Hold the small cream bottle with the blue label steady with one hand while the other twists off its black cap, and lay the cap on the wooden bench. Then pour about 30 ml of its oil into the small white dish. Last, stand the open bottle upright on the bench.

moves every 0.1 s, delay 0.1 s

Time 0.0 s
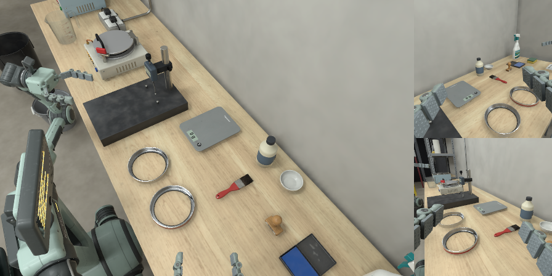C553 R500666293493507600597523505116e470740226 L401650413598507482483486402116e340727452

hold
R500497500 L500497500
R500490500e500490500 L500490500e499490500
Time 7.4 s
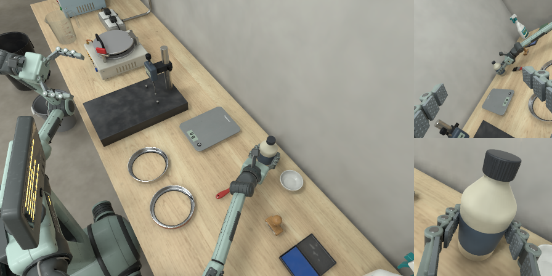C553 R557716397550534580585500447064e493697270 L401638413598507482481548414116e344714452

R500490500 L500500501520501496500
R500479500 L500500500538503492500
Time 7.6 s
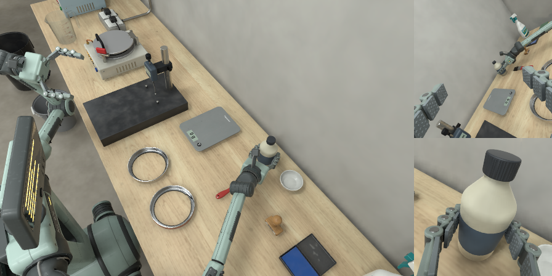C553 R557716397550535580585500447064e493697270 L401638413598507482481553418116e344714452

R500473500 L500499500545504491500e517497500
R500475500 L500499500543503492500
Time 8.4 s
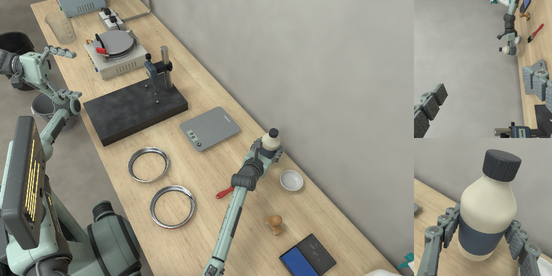C553 R555705396549533580586498448064e492692268 L401638413598507482489598482116e351713452

R462498482500493490500e495504465 L500499499546504490460e499499499
R459503481498493490500 L504500500546504491500
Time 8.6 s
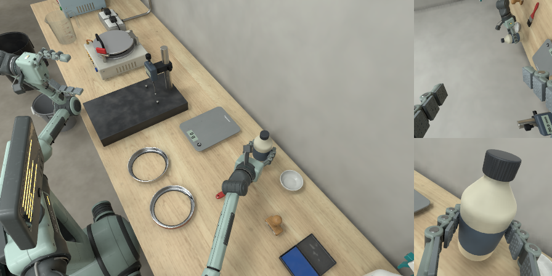C553 R548703393549530582587492451064e492693264 L399638413598506483495600508116e352713453

R456503480498492490500 L503501501541503492500
R453498480499492489500 L501498498534503493460
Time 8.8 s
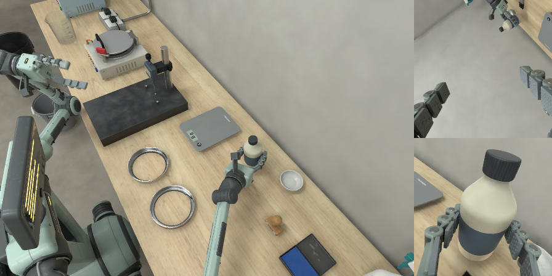C553 R538704388547527584588484456064e491695256 L400638413598507482501591542105e351713452

R461505480499492490500e489505468 L509491493522502499460
R465505482499492490500e489501472 L512482488510502503466
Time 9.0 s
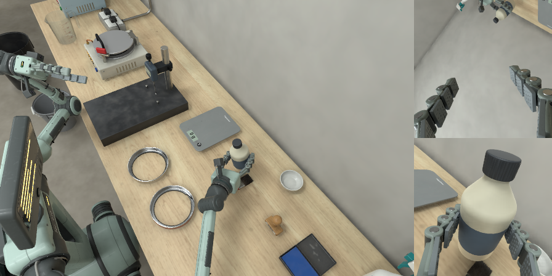C553 R528703383544524586589476461064e488697249 L399637413598507482506578562078e353713452

R467501485499494492500 L506474486505502505500
R471496489499496493500 L501468483504502505500
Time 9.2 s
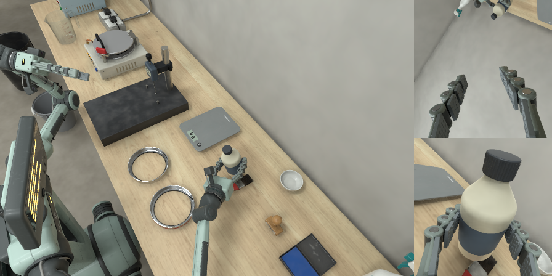C553 R521704379541521589589470466064e486697242 L403632410597512481504575566051e351706454

R486499494 L505468483504501505500
L507472484504501505500
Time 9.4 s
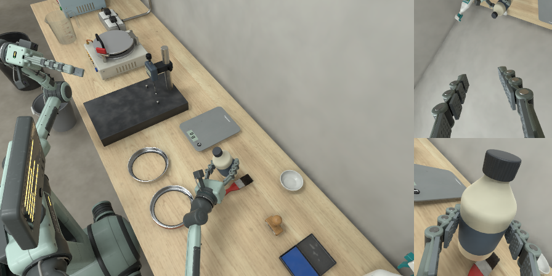C553 R515703377540520589588465468064e484698238 L403625406597517480501573569052e348694455

R500501500500499500500 L504476486503502504500
L502482490502501502500
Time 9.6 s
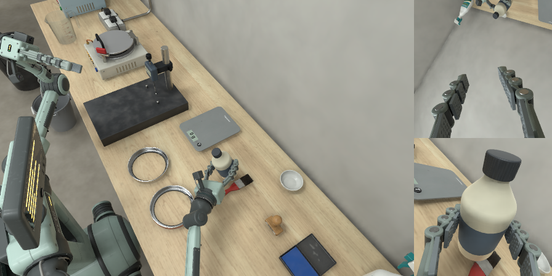C553 R515704377539520590588466469064e484698237 L405618402595523480498570571052e352679453

L502490495
hold
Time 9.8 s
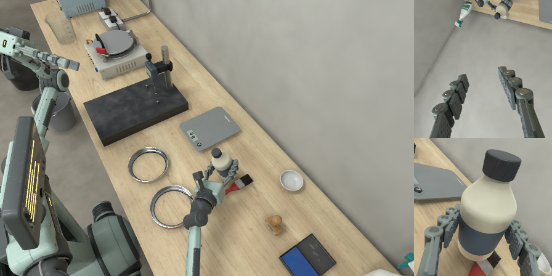C553 R515704377539520590589466469064e484698237 L405615400595524480498569572052e353676452

hold
hold
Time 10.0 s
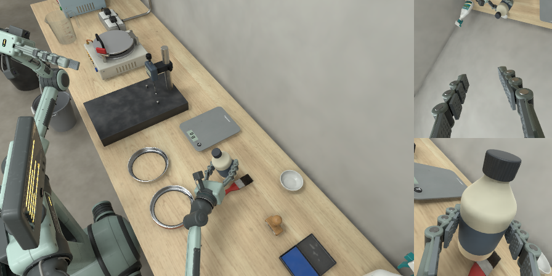C553 R515704377539520590589465469064e484698237 L405615401595524480498570572052e353676452

hold
L502500499500501501500
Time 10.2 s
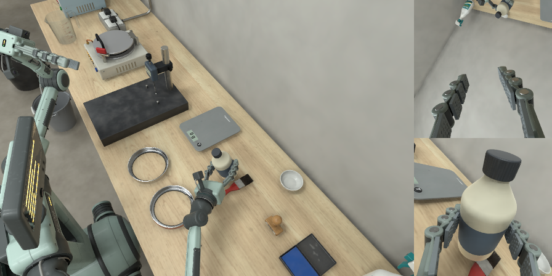C553 R515704377539520590589465469064e484698237 L405615401595523480498570572052e353676452

L509500498500502503500
L518500496501504504500
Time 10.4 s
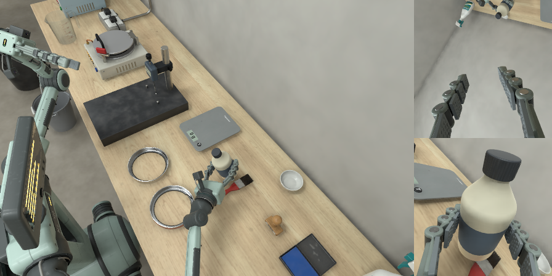C553 R515704377539520590588465469064e484698237 L407615400594525478498570572052e355675452

L527502494502506506500e517494497
L536504492503507508500e520491495
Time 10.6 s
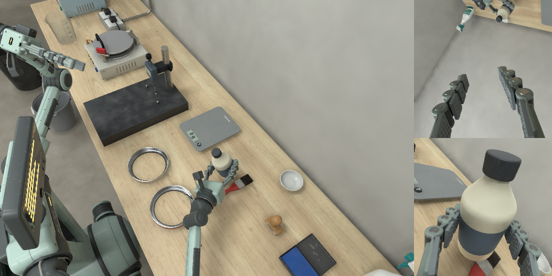C553 R515704377539520590588465469064e484698237 L411616399593528476498569573052e357675452

L544506488504508510500e525487492
R500499500 L552510484505508511500e530485489
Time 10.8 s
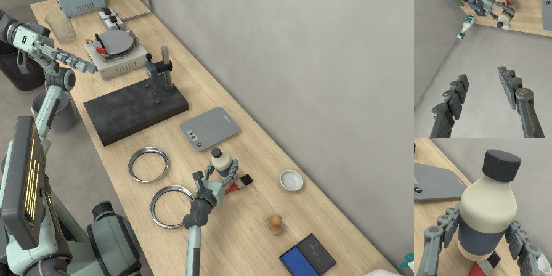C553 R515704377539520590588465469064e484698237 L423617397587538470497566575052e364671450

R500499500 L558515480506509512500e533485487
L562521477507509513500e534484484
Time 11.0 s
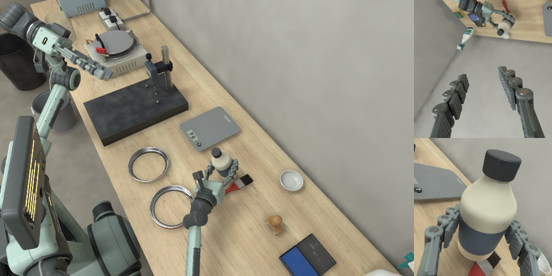C553 R515704377539520590588465469064e484698237 L432619394583545467496563577052e368669448

L565527475508508514500e535483480
L566533473510507514500e535482477
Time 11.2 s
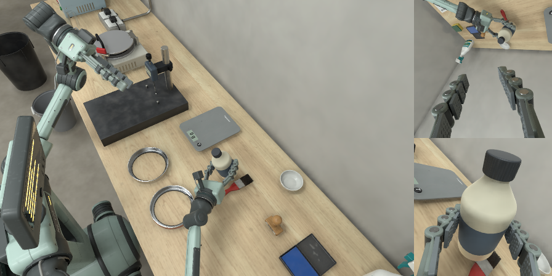C553 R515704377540520590588465469064e484698237 L447624389574556464495558581052e376666445

L564539473512506513500e535482474
L560543475513505513500e532483472
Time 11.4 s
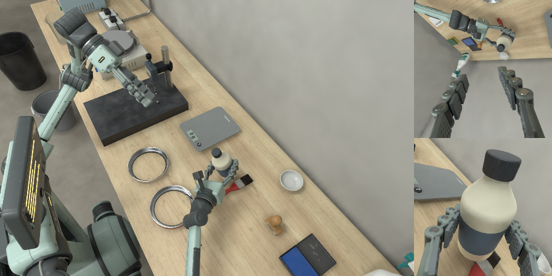C553 R515704377540520590588465469064e484698237 L465635381563570466493548587052e388659437

L555546478513504512500e529484471
L550546483514503510500e527485470
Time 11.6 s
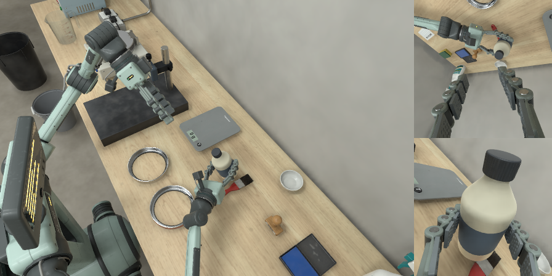C553 R515704377540520590588465469064e484698237 L475642377556577470492541591052e392657433

L543543489515502509500e523486470
L536539494515501507500e520488472
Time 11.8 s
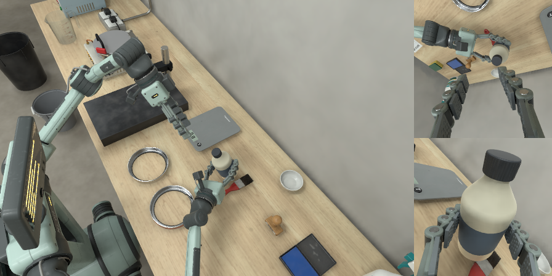C553 R515704377540520590588465469064e484698237 L486653374548585478491530595052e398654426

L530534498514501506500e516490474
L524528501512500505500e513492477
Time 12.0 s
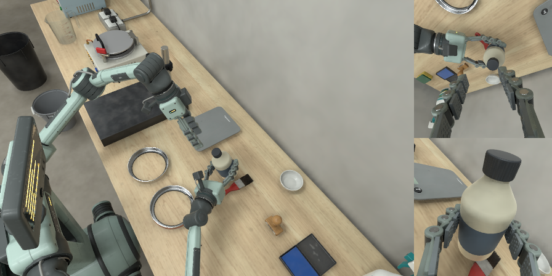C553 R515704377539520590588465469064e484698237 L493661373543589487491518598052e403651419

L519522503510500503500e510494481
L514515503508500502500e507495485
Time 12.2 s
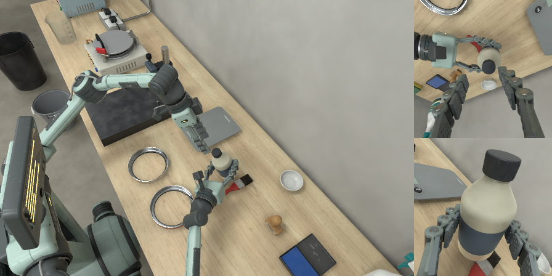C553 R515704377539520590588466469064e484698237 L498667374539592495491509599052e407649414

L508509503506500501500e504496491
L504504502
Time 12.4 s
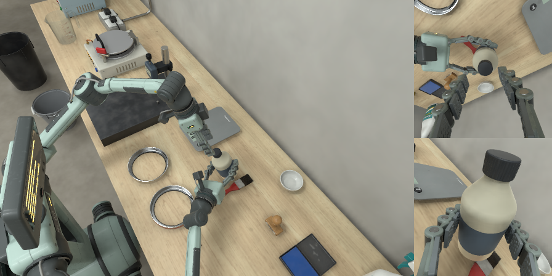C553 R515704377539520590589465469064e484698237 L501670375537593501491503600052e409648409

hold
hold
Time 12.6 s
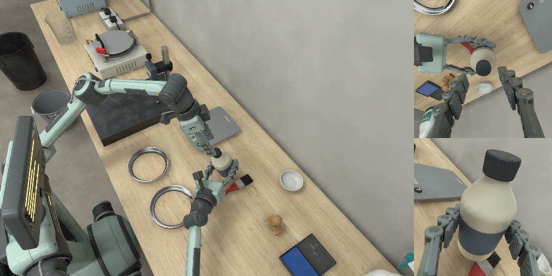C553 R515704377539520590589465469064e484698237 L502671375537593501491502600052e409648409

hold
L505513500501500500500
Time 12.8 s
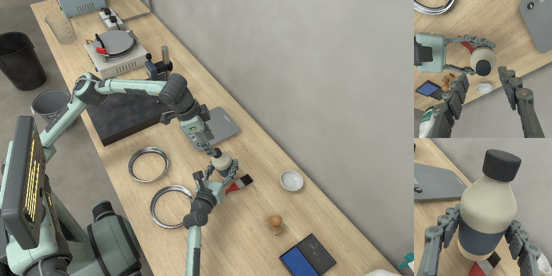C553 R515704377539520590589466469064e484698237 L502671375537593501491502600052e409648409

L511526500
L512527500
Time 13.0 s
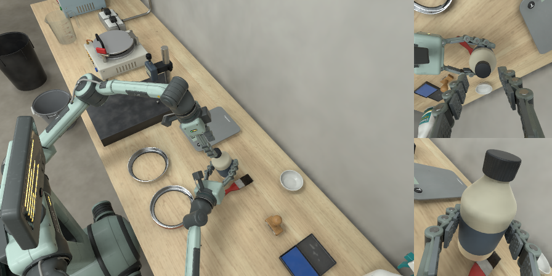C553 R515704377539520590588465469064e484698237 L504677375537593502491501600052e411650410

L508520500
L504510500
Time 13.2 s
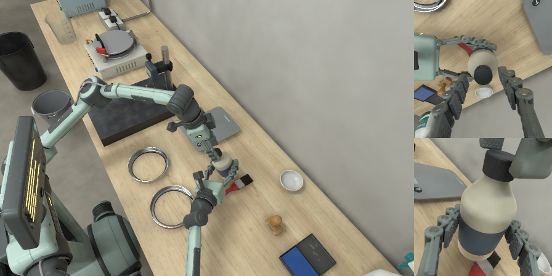C553 R515704377539520590589466469064e484698237 L506680375537593502491501600052e411652410

L501503500
hold
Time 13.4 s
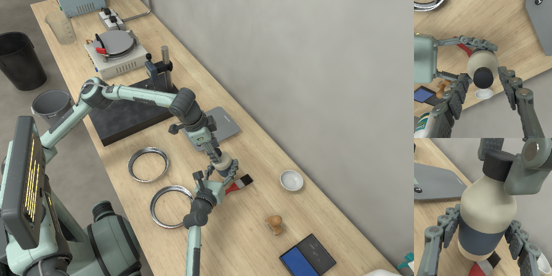C553 R515704377539520590589465469064e484698237 L506682375537593502491501600052e412653410

L499499500500499500464
L500499500
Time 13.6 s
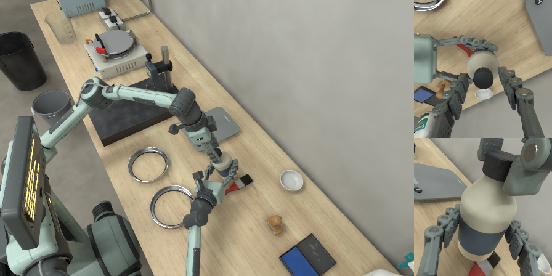C553 R515704377539520590589465469064e484698237 L506682375537593502490501599052e412653410

hold
hold
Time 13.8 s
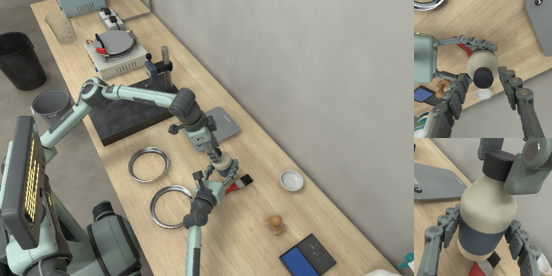C553 R515704377539520590589465469064e484698237 L506682375537593503490501599052e412653410

hold
hold
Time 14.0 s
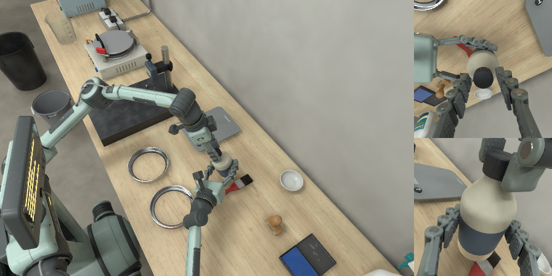C553 R515704377539520590589466469064e484698237 L506682375537593503490501599031e412653410

hold
hold
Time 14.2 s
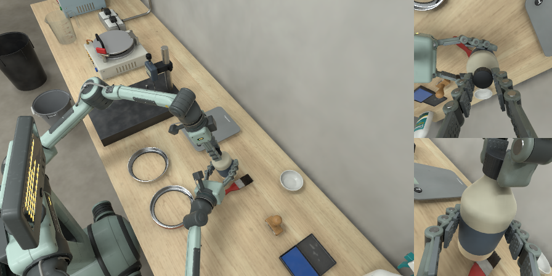C553 R515704377539520590589465469064e484698237 L506682375537593503490501599030e412653410

hold
hold
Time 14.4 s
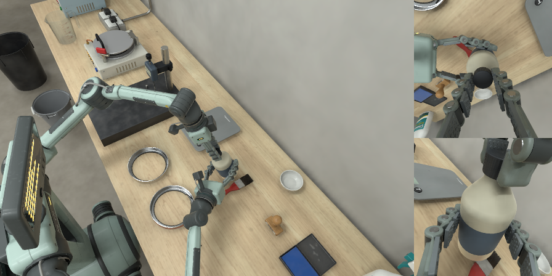C553 R515704377539520590589466469064e484698237 L506682375537593503490501599030e412653410

L500500499499498500500
L500500499494486499500
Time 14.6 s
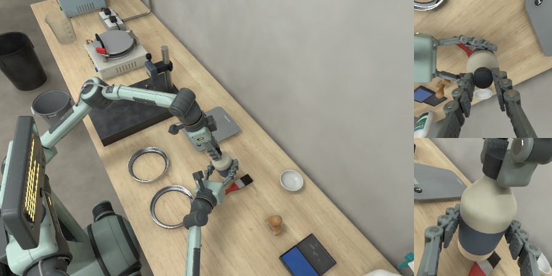C553 R515704377539520590589466469064e484698237 L506682375537593503489501599030e412653410

L500500500488471499500
L500499500483459499500
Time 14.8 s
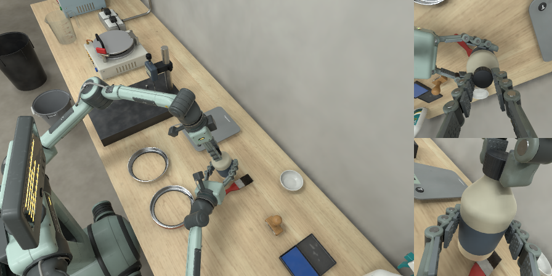C553 R515704377537520591589465471064e484697237 L506682375537593503470509595030e412653410

L500500499481453499500
L499500499480452499500
